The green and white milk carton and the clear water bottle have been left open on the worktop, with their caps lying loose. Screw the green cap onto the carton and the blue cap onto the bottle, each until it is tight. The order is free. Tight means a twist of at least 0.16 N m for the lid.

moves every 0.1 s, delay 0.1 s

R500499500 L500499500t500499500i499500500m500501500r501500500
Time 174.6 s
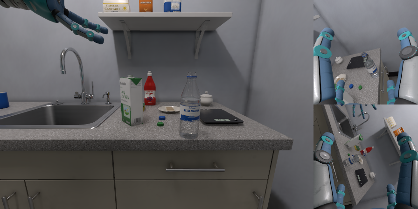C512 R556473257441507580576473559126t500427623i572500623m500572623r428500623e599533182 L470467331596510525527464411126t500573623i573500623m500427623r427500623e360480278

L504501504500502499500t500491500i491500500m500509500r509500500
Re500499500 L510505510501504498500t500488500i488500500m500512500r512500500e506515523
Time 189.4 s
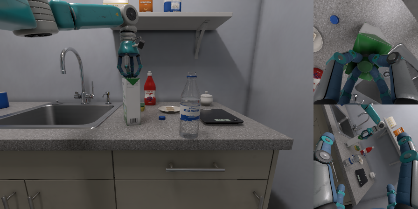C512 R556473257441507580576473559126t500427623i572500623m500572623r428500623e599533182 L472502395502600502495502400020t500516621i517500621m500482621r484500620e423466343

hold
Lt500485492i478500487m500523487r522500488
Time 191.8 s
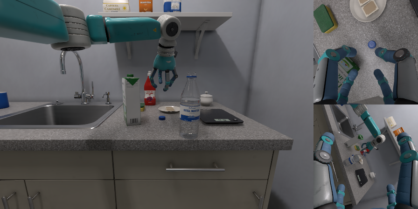C512 R556473257441507580576473559126t500427623i572500623m500572623r428500623e599533182 L506514397494590543593490535048t500531623i530500623m500470623r469500623e442473347

L502541499504460480500
L501534499502474487500
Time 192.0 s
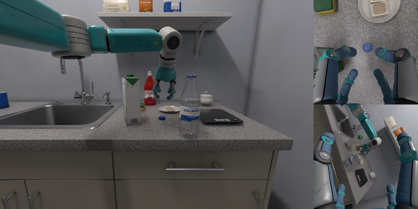C512 R556473257441507580576473559126t500427623i572500623m500572623r428500623e599533182 L507524397493589545574474563048t500531623i530500623m500470623r469500623e443479347

L500523499501488494500
L499510499
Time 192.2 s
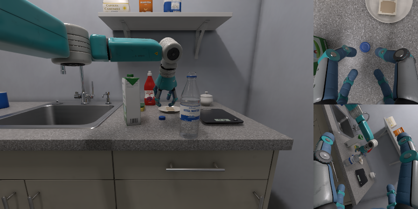C513 R556473257441507580576473559126t500427623i572500623m500572623r428500623e599533182 L507531397493589545561468573048t500531623i530500623m500470623r469500623e443483347

L499502499
hold
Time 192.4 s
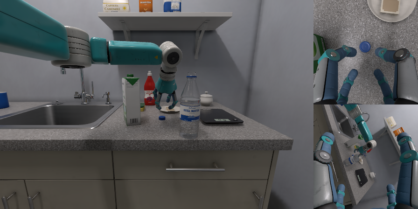C512 R556473257441507580576473559126t500427623i572500623m500572623r428500623e599533182 L507532397493589545559467573048t500531623i530500623m500470623r469500623e443485347

hold
L498504509
L496509520t500496500i496500500m500503500r504500500
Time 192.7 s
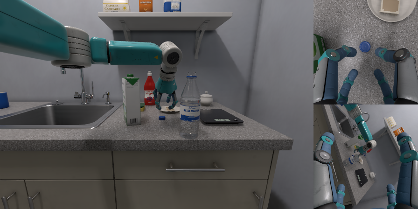C512 R556473257441507580576473559126t500427623i572500623m500572623r428500623e599533182 L507533397493589545560467573048t500531623i530500623m500470623r469500623e443485347

L494515530t500495500m500504500r505500500
L493518535i496500500r505500500
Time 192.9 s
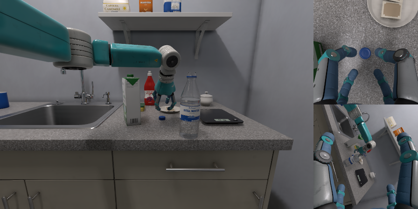C512 R556473257441507580576473559126t500427623i572500623m500572623r428500623e599533182 L506536403493589545560467573045t500529623i529500623m500471623r470500623e444486347

L494521527t500499500i499500500m500501500r502500500
L497521516t500494498i490500497m500509497r510500497
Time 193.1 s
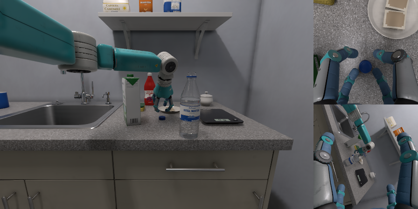C512 R556473257441507580576473559126t500427623i572500623m500572623r428500623e599533182 L504540411493589545559468574040t500526623i526500623m500473623r473500623e447488346

L498517506t500499500i499500500m500502500r501500500
L499511500500500499500t500495499i494500498m500506499r507500498
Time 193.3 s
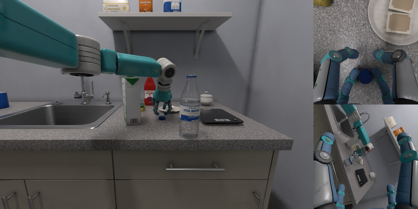C512 R556473257441507580576473559126t500427623i572500623m500572623r428500623e599533182 L504545413493589545560468574035t500524622i523500622m500476622r477500622e449490346

L501505491495499499500t500502501i503500501m500498501r497500501
L503501483489500498500i503500501m500498501
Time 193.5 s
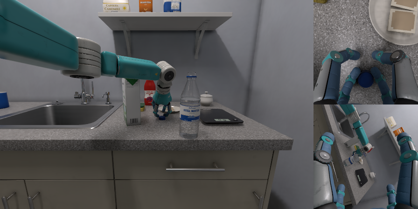C512 R556473257441507580576473559126t500427623i572500623m500572623r428500623e599533182 L504547413494590544559468574032t500523622i522500622m500477622r478500622e450492346

L503499477486500498500
L502500474484500498500
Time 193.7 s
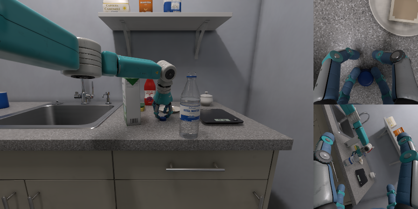C512 R556473257441507580576473559126t500427623i572500623m500572623r428500623e599533182 L505548408495594535559474577035t500524623i524500622m500476622r476500623e450492346

L503500475485500498500
L503498479488500498500t500503500i503500500m500497500r496500500
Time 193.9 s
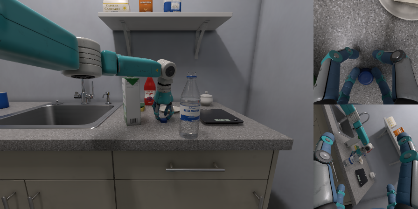C512 R556473257441507580576473559126t500427623i572500623m500572623r428500623e599533182 L506548402496597523558483579036t500525623i525500623m500475623r475500623e450492346

L501492486492500499500
L500486492495500499500t500503500
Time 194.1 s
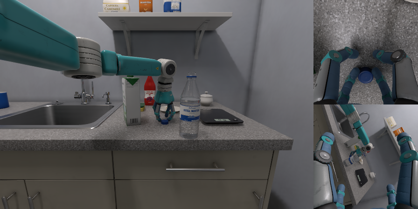C512 R556473257441507580576473559126t500427623i572500623m500572623r428500623e599533182 L506548398498599516558489580039t500526623i526500623m500474623r474500623e450492346

L501489490494500499500
L502496485491500499500
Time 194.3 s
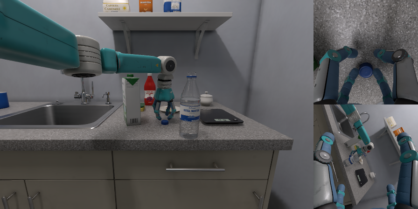C512 R556473257441507580576473559126t500427623i572500623m500572623r428500623e599533182 L506545397498599512558491581042t500528623i527500623m500473623r472500623e450491346

L502503485491500499500
L501509488493500499500
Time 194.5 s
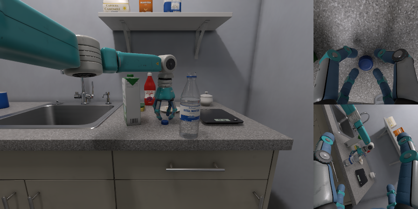C512 R556473257441507580576473559126t500427623i572500623m500572623r428500623e599533182 L507545393499600505558497581042t500528623i528500623m500472623r472500623e450491346

L500511493496500499500
L500509497
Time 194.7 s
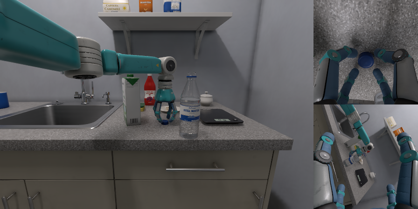C512 R556473257441507580576473559126t500427623i572500623m500572623r428500623e599533182 L507548391500600500558500581043t500528623i528500623m500472623r472500623e450492346

L500505499
hold
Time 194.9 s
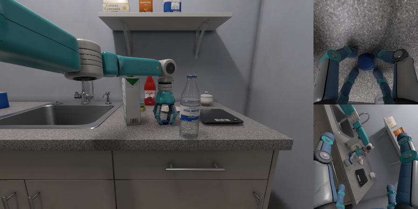C512 R556473257441507580576473559126t500427623i572500623m500572623r428500623e599533182 L507550390500600500558500581043t500528623i528500623m500472623r472500623e451493345

hold
Lt500496500i497500500m500503500r503500500
Lt500488500i489500500m500511500r511500500
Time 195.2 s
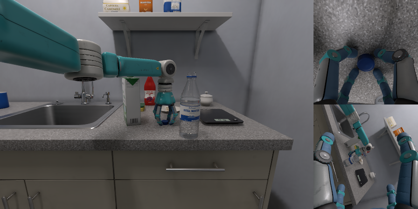C512 R556473257441507580576473559126t500427623i572500623m500572623r428500623e599533182 L507550390500600500558500581042t500528623i528500623m500472623r472500623e451493345

hold
Lt500494500r509500500
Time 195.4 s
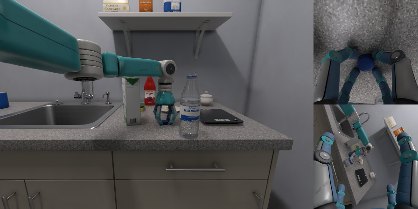C512 R556473257441507580576473559126t500427623i572500623m500572623r428500623e599533182 L507550390500600500558500581031t500522623i523500623m500477623r476500623e451493345

Lt500493496i489500495m500512495r511500495
Lt500481489i474500484m500527483r526500484
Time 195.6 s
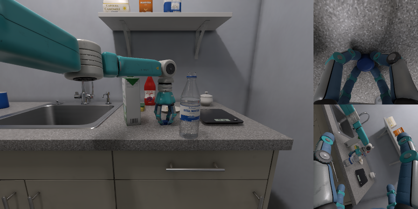C512 R556473257441507580576473559126t500427623i572500623m500572623r428500623e599533182 L507550390500600500558500581028t500520624i521500624m500479624r479500624e451493345

Lt500472480i463500470m500538469r537500470
hold
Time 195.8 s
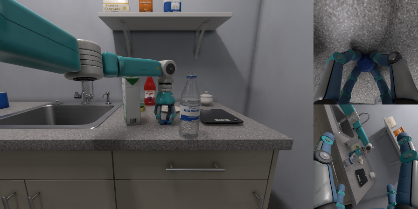C512 R556473257441507580576473559126t500427623i572500623m500572623r428500623e599533182 L507550390500600500558500581025t500518622i519500622m500480623r480500622e451493345

L499498499m500537471r536500472
Li465500472
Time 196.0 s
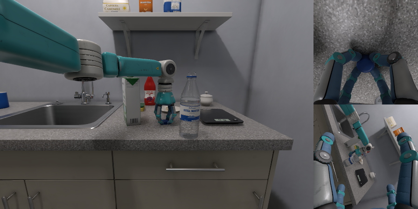C512 R556473257441507580576473559126t500427623i572500623m500572623r428500623e599533182 L507550390500600500558500581024t500518622i519500622m500480622r481500622e451493345

Lt500476483i465500473
hold
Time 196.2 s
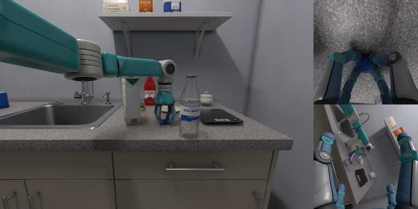C512 R556473257441507580576473559126t500427623i572500623m500572623r428500623e599533182 L507550390500600500558500581024t500517621i519500622m500480622r481500622e450493345

hold
L500487499
L500473499500499500500
